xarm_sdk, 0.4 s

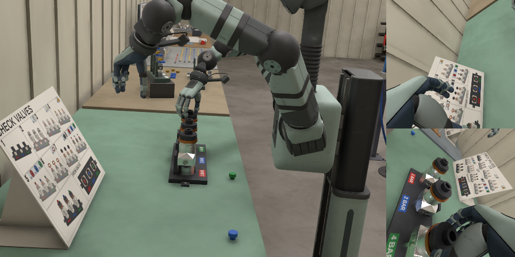R 409 -129 140, 0 0 -100, 53 85 0, 45, tips 12 10 104, 18 68 105, 3 69 105, -11 63 102. L 503 347 315, -1 0 -100, -82 57 1, 66, tips 13 0 105, 20 -79 106, 5 -78 106, -8 -34 55. Base. Camera 258 1372 547, 9 -95 -29, -99 -11 5
right.set_servo_cartesian([409.2, -128.6, 140.2, 180.0, 0.1, 148.2])
right.set_gripper_position(480)
right.move_thumb(12.4, 10.2, 104.5)
right.move_index(18.4, 67.6, 105.2)
right.move_middle(3.2, 69.0, 105.3)
right.move_ring(-10.7, 63.0, 102.0)
left.set_servo_cartesian([503.2, 347.0, 315.4, 179.4, -0.2, -124.5])
left.set_gripper_position(698)
left.move_thumb(12.7, 0.3, 104.7)
left.move_index(20.1, -78.7, 105.6)
left.move_middle(5.1, -78.2, 105.7)
left.move_ring(-8.2, -33.8, 55.3)
base.move(0.0, 0.0, 0.0)

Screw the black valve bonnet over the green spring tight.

right.set_servo_cartesian([412.5, -127.9, 139.7, 180.0, 0.0, 100.5])
right.set_gripper_position(321)
right.move_thumb(13.6, 22.2, 103.3)
right.move_index(17.8, 60.0, 104.4)
right.move_middle(3.3, 64.6, 104.9)
right.move_ring(-10.6, 62.4, 101.9)
left.set_servo_cartesian([503.6, 347.7, 315.1, 179.4, -0.2, -124.5])
left.set_gripper_position(695)
left.move_thumb(12.8, 0.1, 104.8)
left.move_index(20.1, -78.8, 105.6)
left.move_middle(5.1, -78.3, 105.7)
left.move_ring(-8.2, -33.6, 55.2)
base.move(0.0, -0.1, 0.0)
